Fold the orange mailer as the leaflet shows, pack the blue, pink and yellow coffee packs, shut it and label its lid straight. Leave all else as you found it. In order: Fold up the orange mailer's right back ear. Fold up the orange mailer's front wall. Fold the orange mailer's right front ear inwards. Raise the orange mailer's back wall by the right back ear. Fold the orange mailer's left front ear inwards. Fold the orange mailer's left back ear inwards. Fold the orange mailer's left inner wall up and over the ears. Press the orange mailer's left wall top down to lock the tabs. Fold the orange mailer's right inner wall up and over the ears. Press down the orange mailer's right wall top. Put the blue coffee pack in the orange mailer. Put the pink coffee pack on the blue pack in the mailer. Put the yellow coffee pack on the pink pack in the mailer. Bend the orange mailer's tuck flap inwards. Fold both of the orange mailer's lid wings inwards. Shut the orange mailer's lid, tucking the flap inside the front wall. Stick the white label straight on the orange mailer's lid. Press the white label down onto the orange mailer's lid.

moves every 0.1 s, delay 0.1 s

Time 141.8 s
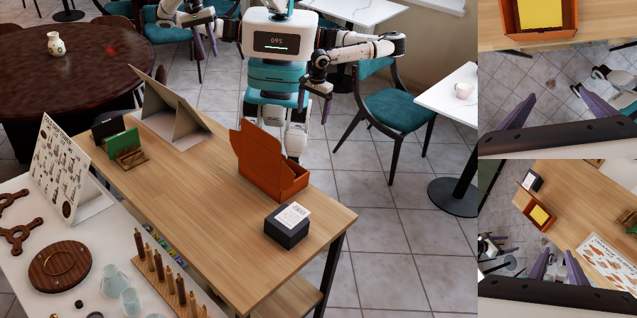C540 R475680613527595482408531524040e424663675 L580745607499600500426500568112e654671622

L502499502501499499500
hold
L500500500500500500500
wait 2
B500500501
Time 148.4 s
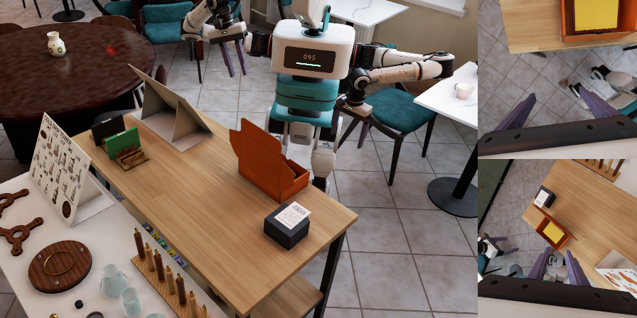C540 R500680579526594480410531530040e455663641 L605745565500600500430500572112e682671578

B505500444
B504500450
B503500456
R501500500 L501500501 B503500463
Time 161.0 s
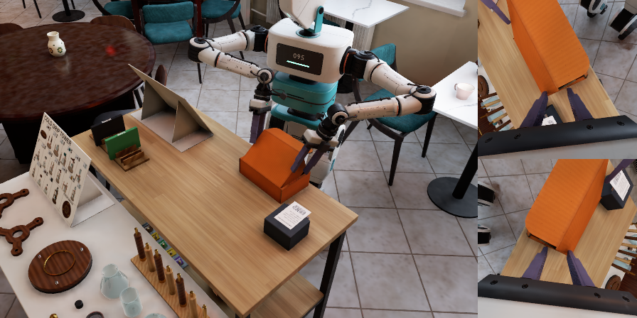C540 R519758580486591460458458419050e461684637 L559758534459591492586541530050e661689551

R490491513509505494540
R482482526518510488540
R488481523523513485540
R500485514525514483540
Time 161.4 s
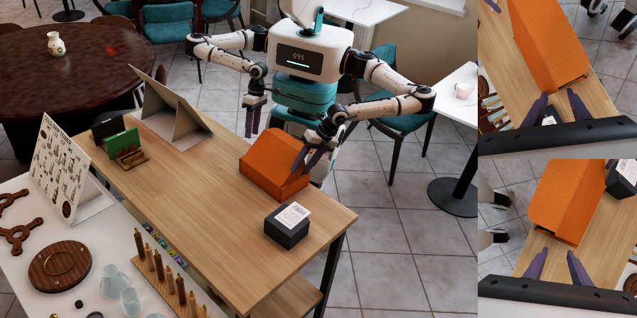C540 R514752588497598482444483419062e457681644 L559758534459591492586542530050e661689551

R508486508526514482540
R512486505525514483524e509503485
R518487495521511487500
R525491483514508491500
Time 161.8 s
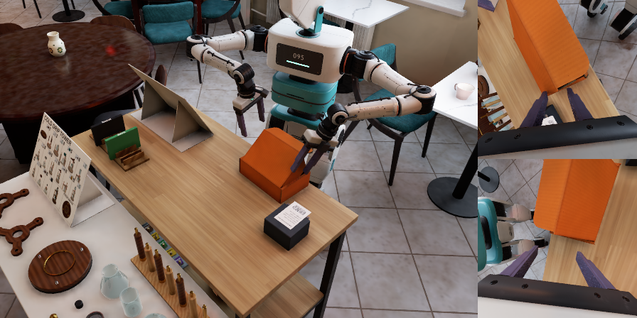C540 R518747590519597514430523432107e459683641 L559758534459591492586542530050e661689551

R532497470507504495500
R535502461
R533504462e537499467
R527504469
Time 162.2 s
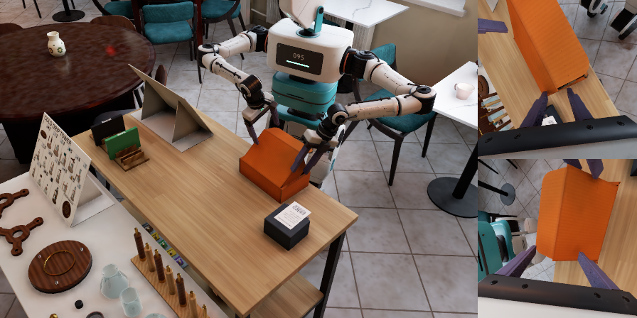C540 R533746576526594523429535439108e471685625 L559758534459591492586542530050e661689551

R519502477
R513502484
R507502490
R503501495
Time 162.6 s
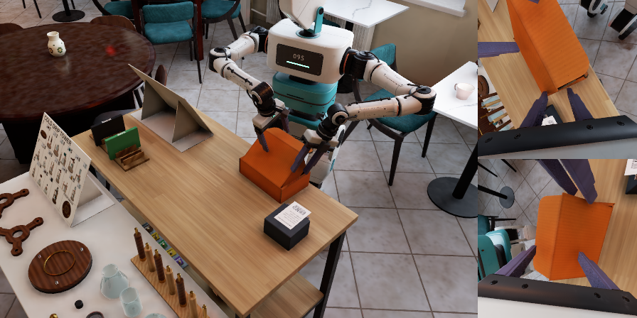C540 R540747567526594522429534438108e484685616 L559758534459591492586542530050e661690551

R501500498
hold
hold
hold
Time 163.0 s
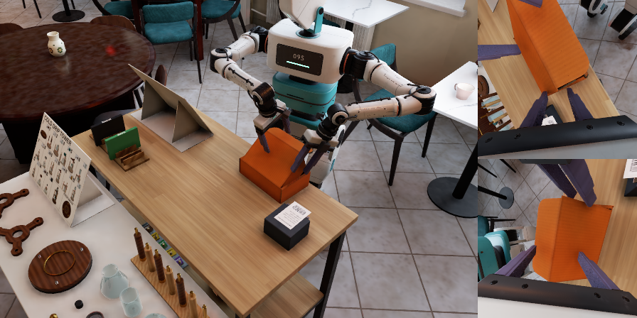C540 R541747566526594522429534438108e484685616 L559758534459591492586542530050e661690551

R501514501497501504496
R501526503494501508488
R500521502493501509500
R498510499493500508479
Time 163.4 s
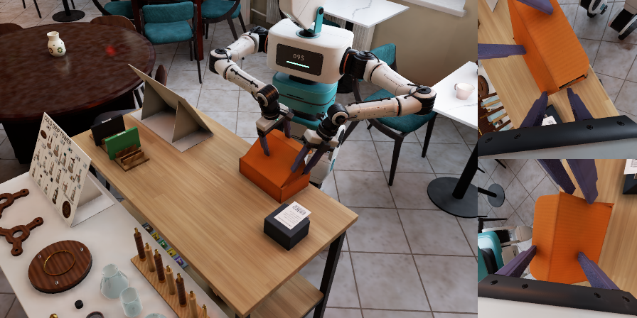C540 R541754567517597515426522437096e483686616 L559758534459591492586541530050e661690551

R496506497493500508500
R495506496493500508488e502489500
R495505496494500507500
R495504496495500506488
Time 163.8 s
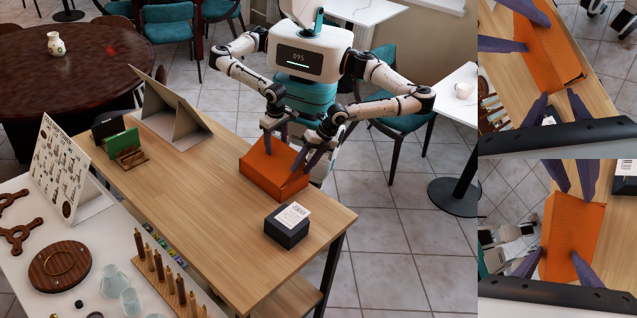C540 R540756566507600505424509435075e484683617 L559758534459591492586541530050e661690551

R495504495496500505500
R495503496497500504495
hold
R499503499499500502500
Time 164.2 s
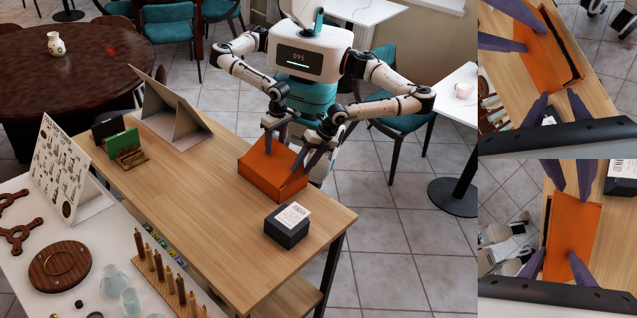C540 R538757564500600499424500435061e484680616 L559758534459591492586541530050e661690551

R502508503494500507500
R505513505488500514500
R507515507487500516500
R507515506489500513532
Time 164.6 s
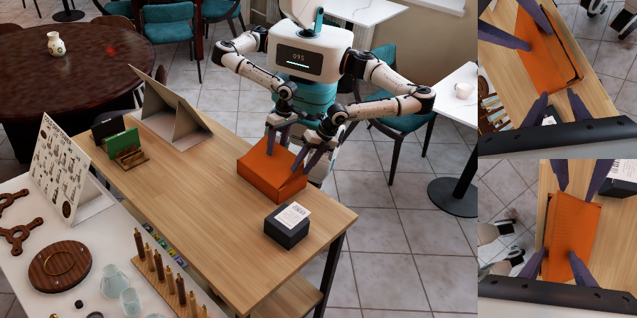C540 R539760566485598487425481437061e487678615 L559758534459591492586541530050e661690551

R507513506498500502500
R507511506508500491500
R504510504512500487500
R503509503511500487500
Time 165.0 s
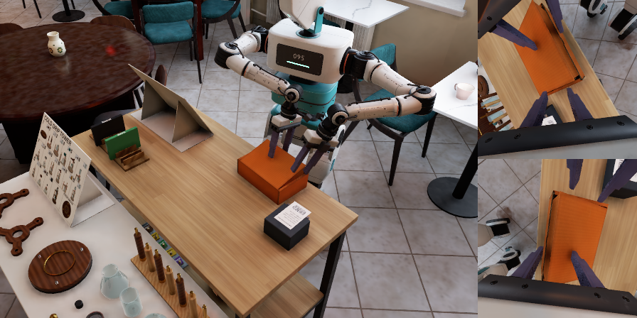C540 R542765568485598487425481437084e490679614 L559758534459591492586541530050e661690551

R501509501509500489500
R501509501507500492500e494510502
R500509500504500495500
R500509500502500498500
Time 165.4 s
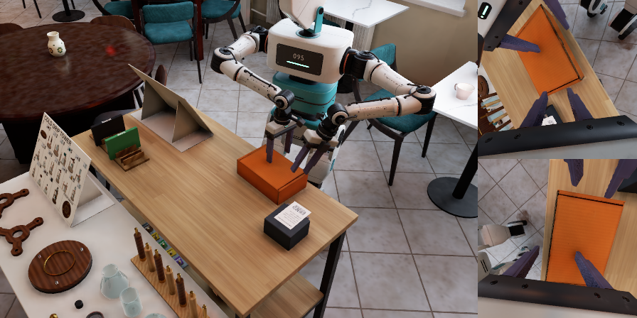C540 R543769569499600499424498435092e486685615 L559758534459591492586542530050e661689551

R500506500
R500503500
R500491500
R500479500
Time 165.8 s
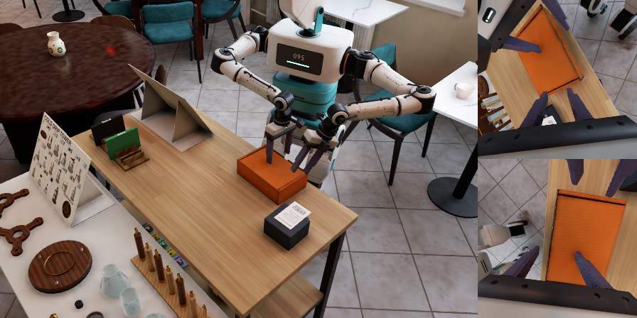C540 R543769569499600499424499435093e486685615 L559758534459591492586541530050e661689551

R500479500
R500489500
R500497500
hold
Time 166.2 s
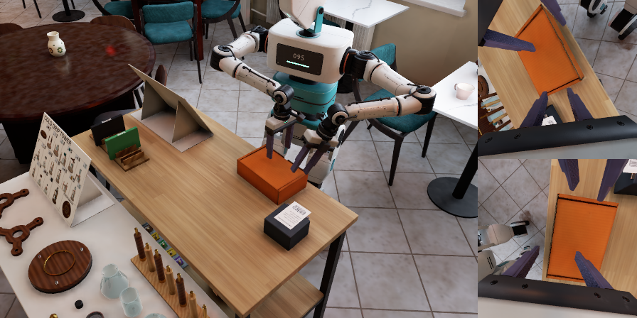C540 R543762569500600500424500435093e485682616 L559758534459591492586541530050e661689551

hold
L510484488502498501480
L518471476506495501500
L515478480516488503500
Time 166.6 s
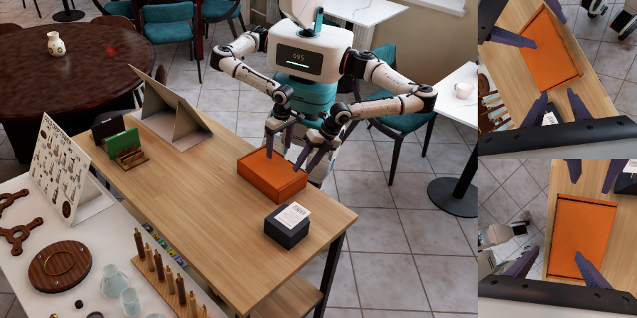C540 R543762569500600500424500435093e485682616 L562753530458591493585541533050e662689552

L507493489525481505500e500501500
L504501492529478505500e498503499
L503502492529477505500
L503503492529477505500
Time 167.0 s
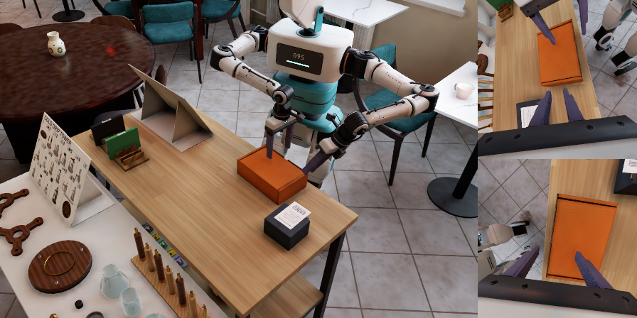C540 R543762569500600500424500435093e485682616 L565750525451586514568527568030e663689552

L502503491529478505500
L502503490529478505500
L502502490529477505500
L502502489528477505500
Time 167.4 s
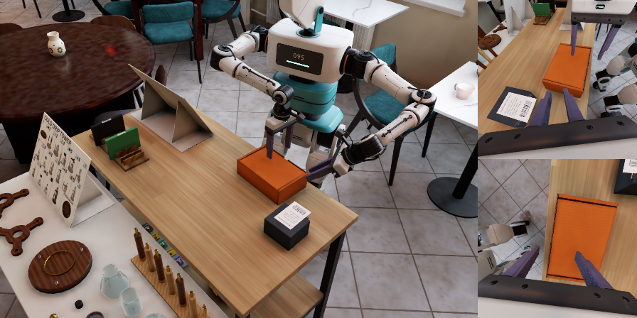C540 R543762569500600500424500435093e485682616 L566751521437571531538494592030e662694552

L502502489528478505500
L501502488529478505500
L501502487529477506500e504523505
L502502486529477505500e507528509
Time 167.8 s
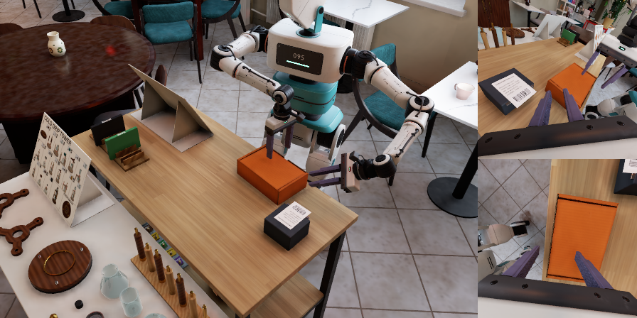C540 R543762569500600500424500435093e485682616 L567752516421551534508454588030e662700552

L504502485529477505500e508528510
L503502485528477505500e510526512
L503503485528477505500e511525514
L503503484529477506500e511524516
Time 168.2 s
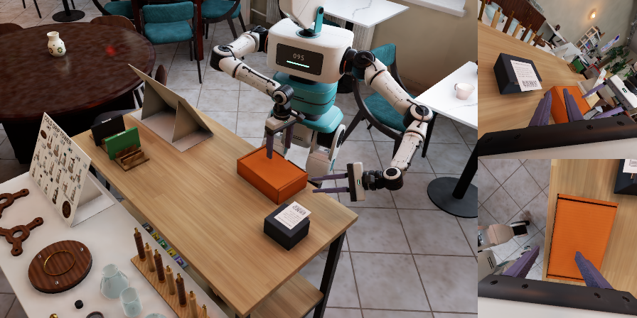C540 R543762569500600500424500435093e485682616 L568753509408532522486420559030e666712557

L503504484529478506500e511523518
L502505486529478505500e512521519
L501508487527479505500e511521521
L500519488517486504500e498525514
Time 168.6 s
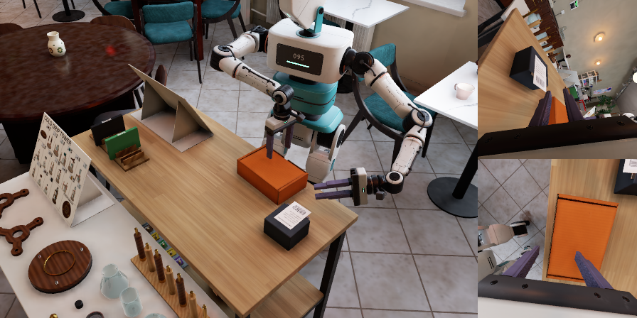C540 R543762568500600500424500435093e485682616 L569755503402519500481403512030e671722564

L498530490507494502500e484528506
L498529492e481524503
L498521495e484518502
L499512498e490511502
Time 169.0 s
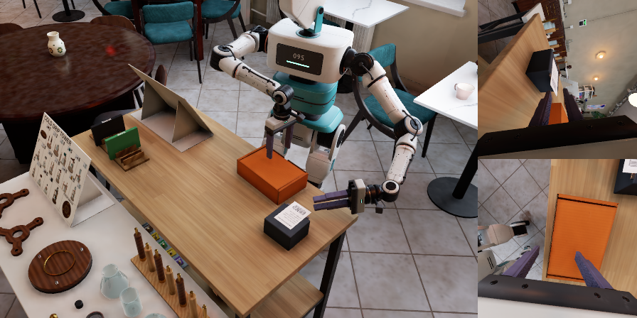C540 R543762568500600500424500435093e485682616 L569766499402517493483401499030e667733568

L499506499e495506502
Le498503501
L500501500
hold
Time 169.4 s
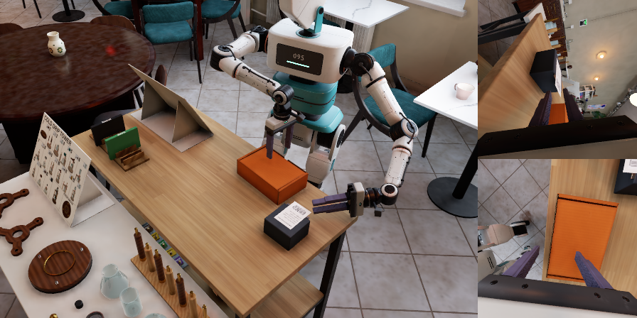C540 R543762569500600500424500435093e485682616 L568768498402517493483401500030e663736569

hold
L491500499501500500500
L481500498e487508499
R500500500 L477500498e484509498
L479500499500500500470
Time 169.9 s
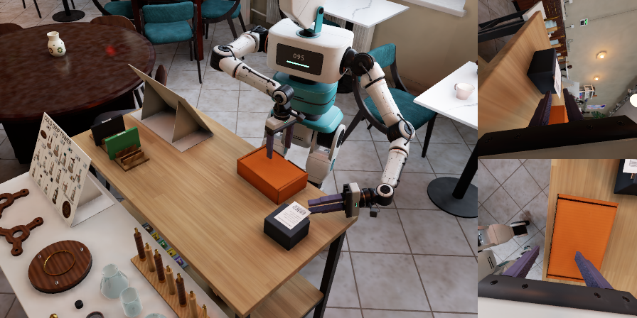C540 R543762569500600500424500435093e485682616 L562768498402517493483401499030e659739568

L486500499
L492500500
hold
hold
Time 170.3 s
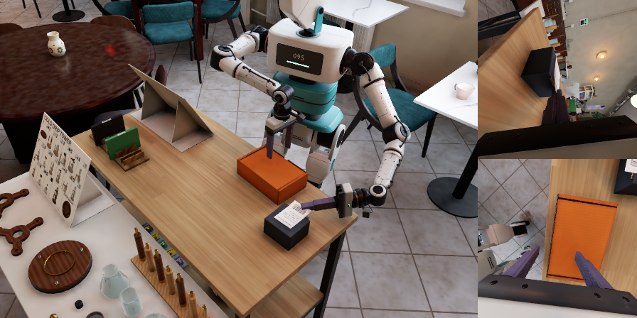C540 R543762569500600500424500435093e485682616 L558768497402517493483401499000e656739567

L500501500
hold
hold
R494489501499508499460 L500496500
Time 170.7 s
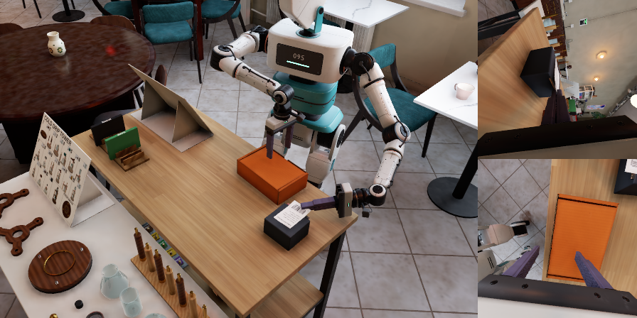C540 R543762569500600500424500435093e485682616 L558768497402517493483401499000e656739567

R488479502499518498460 L501488501
R483482504498525497460e482486514 L507476506
R480491504498530496460 L513469513
R479494504498532496474 L517466515
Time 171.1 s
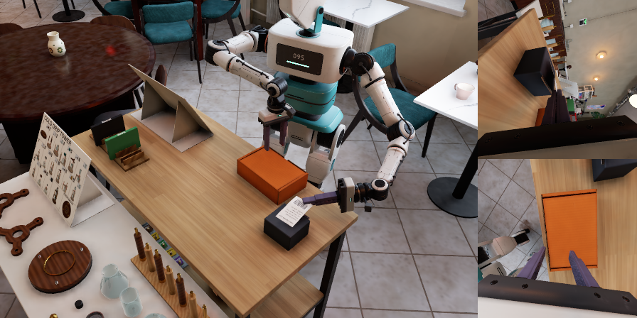C540 R537756570503600497408501461053e480678620 L560761499402517493483401499000e660737568

R479494504498532496500 L514468518500500500500
R479495504498532496500 L499482533502501500500
R478495504498532496500 L484496549504502500500e522490514
R478495504498532496500 L478502555504501500500
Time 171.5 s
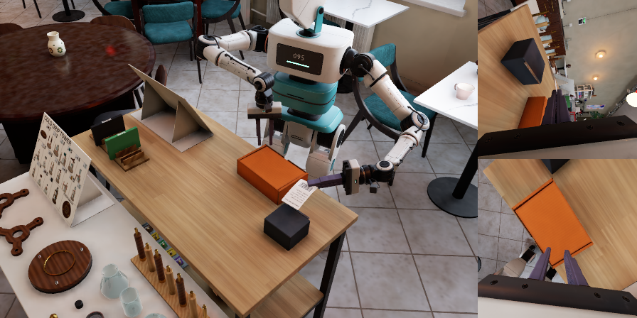C540 R528754572506599491401507509034e470677628 L562751511402518494482402497000e674730573

R478494504497532496500e484492521 L478503555504501500500
R480495503498529497500 L478503556505502500500
R482496503499525497500 L478503556505502500500
R488498502499517498500 L478503555504502500500
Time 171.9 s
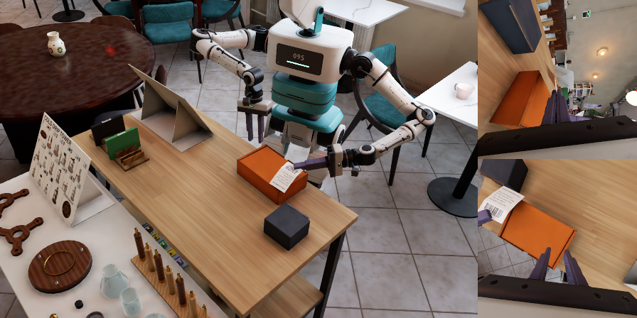C540 R518751573506599484415514552034e463674637 L552752536402519497481402490000e681727578

R494499501499509499500 L478503554504502499500
R498499500500504500500 L481502547504502499500
R498499500500502500500 L485501537503502500500
L489501527502501500500
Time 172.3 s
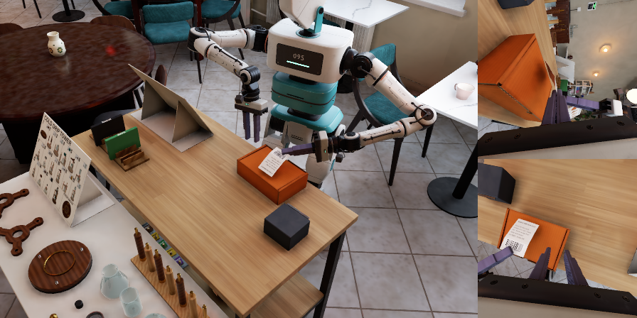C540 R516751574505598483423515563034e461674640 L544753558402520500480403485000e681725577

R500500500 L493501519501501500500
L496501511501501500500
L498500506
hold
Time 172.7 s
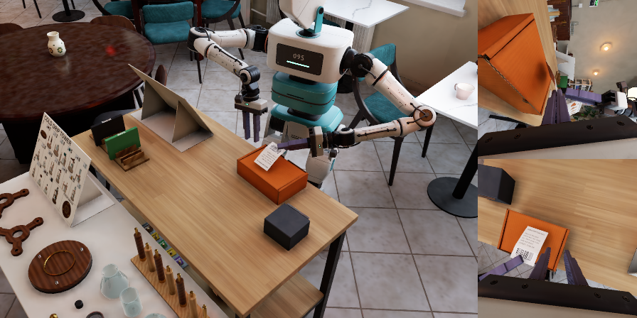C540 R516750574505598482424516563034e461674640 L541753565402520501480403483000e680724574

hold
L500501500
hold
L500502500
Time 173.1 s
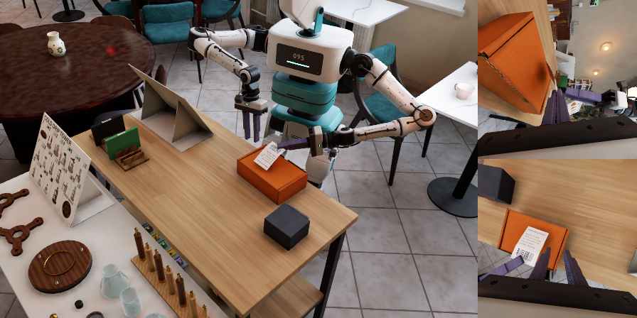C540 R516751574505598482424515563034e461674640 L541753566402520501480403483000e680724574

L500510501
L499518501
L500519501
L500517500
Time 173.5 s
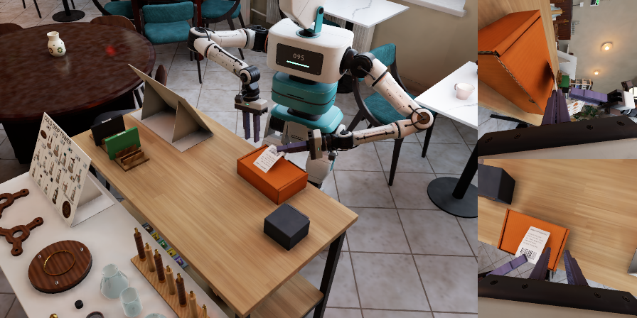C540 R516751574505598482424515563034e461674640 L540759566402520501480403483000e679728577

L500516500e497511508
L500514500
L500509500
L500502499500500500514
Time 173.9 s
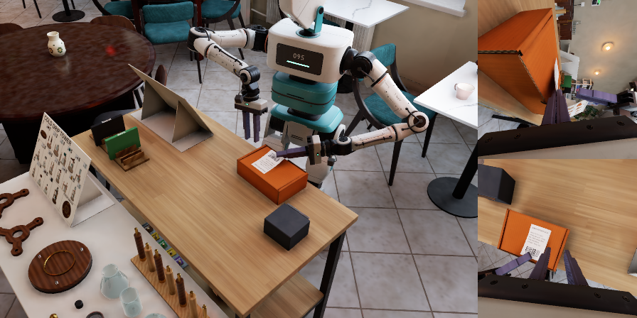C540 R516751574505598482424516563034e461674640 L540765566402520501480403483000e678735582

L500497499
L500496499
hold
L503499500
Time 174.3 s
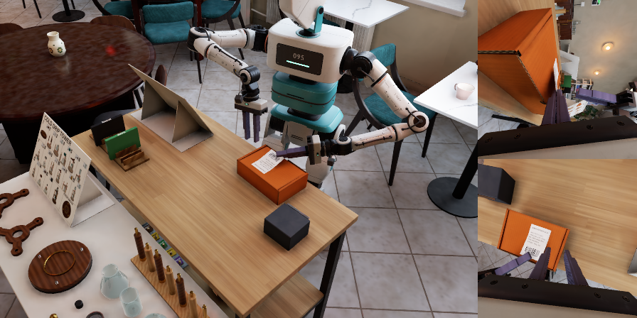C540 R516751574505598482424516563034e461674640 L540764566402520501480403483009e678734581

L512500500
L521500500
L523500500
L520500500
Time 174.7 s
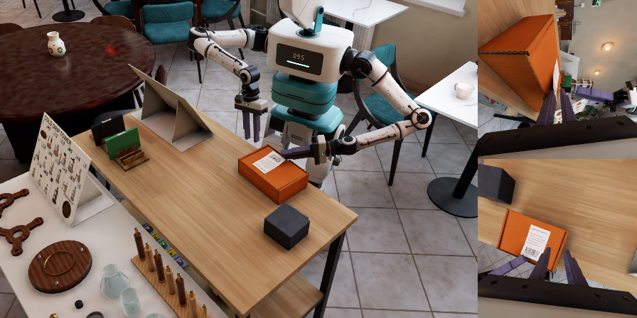C540 R516751574506598482424516563034e461674640 L547764566402520501480403483014e682733585

L513500500
L507500500
hold
hold
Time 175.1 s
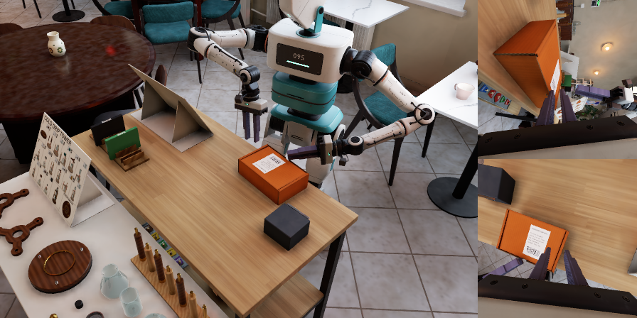C540 R516751574506598482424516563034e461674640 L552764566402520501480403483014e686732590

hold
R506508483504504501500 L515487486500500500536
R513515466507508503500 L530474473
R517518459508509504500 L535471469e517475506
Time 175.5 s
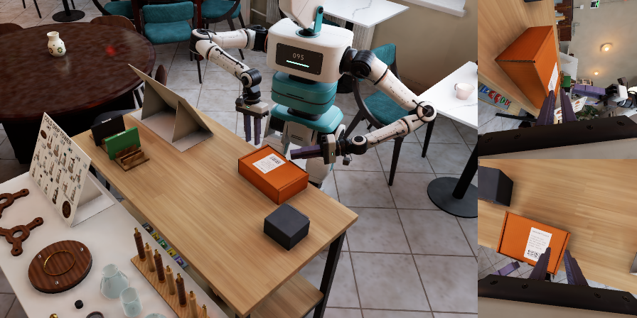C540 R517753569504599486426512566034e464674636 L556760562402520501480403483014e688729591

R516519461507509504500 L534470470e513486512
R511526470506507503500 L529474475e508494513
R508533480504505502500 L523480480e504501511
R504530489 L517485485e502502507
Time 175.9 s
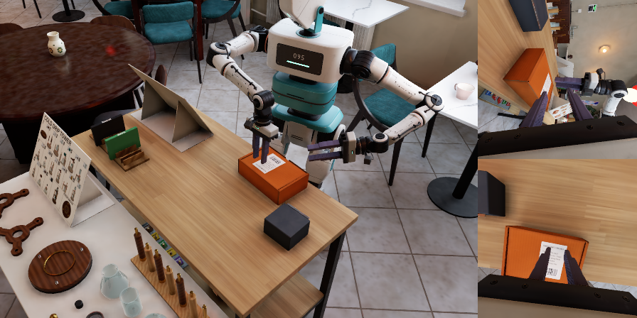C540 R523763554498600498434501575034e482681618 L570748550402520501480403483050e694721594

R501521496 L513489489e501500503
R499503499 L507493493
R501494501 L503498496
R510493509
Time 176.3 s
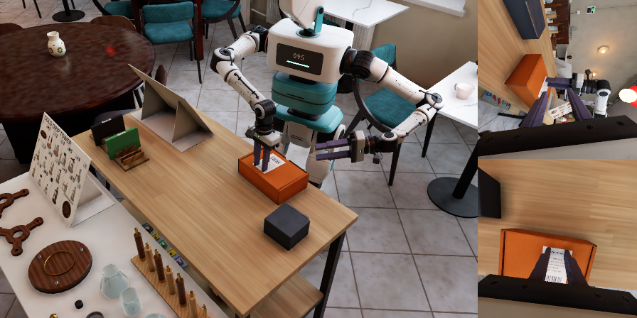C540 R524768552497600498435500576034e485685615 L575744545402520501480403483050e695721596

R519497516e500491501
R514507512
R505513504
R500504501
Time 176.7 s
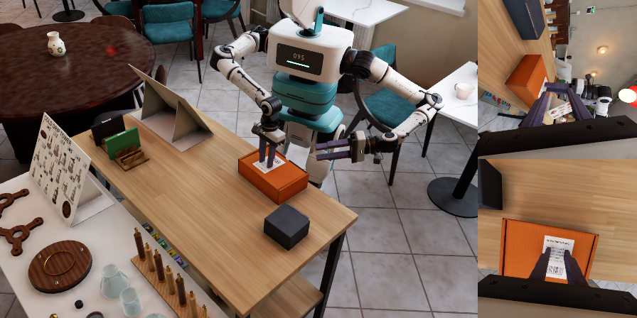C540 R530769557497600497435500576034e486683615 L575744545402520501480403483050e695721596

R501494501
R510493508
R518497515
R514507512
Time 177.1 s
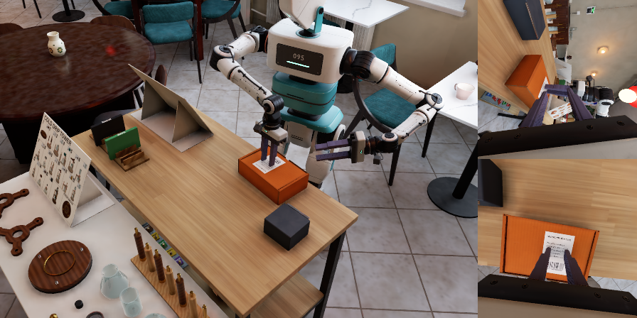C540 R532767559497600497435500576034e485683615 L575744545402520501480403483050e694721596

R505513503
R500503500
R501494502
R510493509 L500500499
